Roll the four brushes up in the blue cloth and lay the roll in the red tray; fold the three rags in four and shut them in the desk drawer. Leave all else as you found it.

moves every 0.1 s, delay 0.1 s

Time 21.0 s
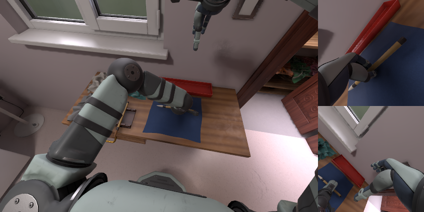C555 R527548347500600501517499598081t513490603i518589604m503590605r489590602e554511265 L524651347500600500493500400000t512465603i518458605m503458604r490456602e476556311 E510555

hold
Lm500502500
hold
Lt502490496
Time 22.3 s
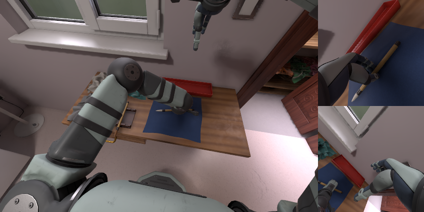C555 R527548347500600501517499598081t513490603i518589604m503590605r489590602e554511265 L524651346500600500493500400017t513475604i518445606m503446605r489445602e476555310 E510555

hold
hold
hold
L499482499
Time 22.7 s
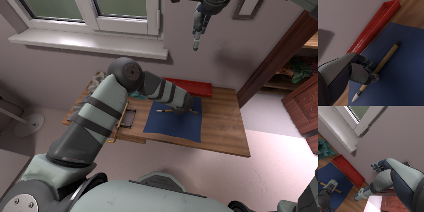C555 R527548347500600501517499598081t513490603i518589604m503590605r489590602e554511265 L524651347500600500493500400019t513476605i518445606m503445605r489444602e476555310 E510555

L499467498500501500500t500501500
L495468498500507500500t500504500i500496500m500496500r500496500
L491480497500513500500t500505500
L484486498500517500500
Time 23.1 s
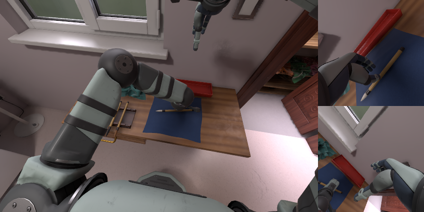C555 R527548347500600501517499598081t513490603i518589604m503590605r489590602e554511265 L523641346500600500489500401021t513477605i518444606m503444605r489443602e472548309 E510555

L478488497500518500500
L472489497500517500500
L470491495500517500500
L468493494500518500500e449495501
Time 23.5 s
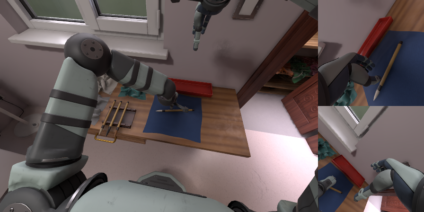C555 R527548347500600501517499598081t513490603i518589604m503590605r489590602e554511265 L516637345500600500467500406028t513481605i518441606m503441605r489440602e457541310 E510555

L467494494500518500500e448499499
L468496495500517500500e450501496
L470498495500517500500
L471499495500518501500
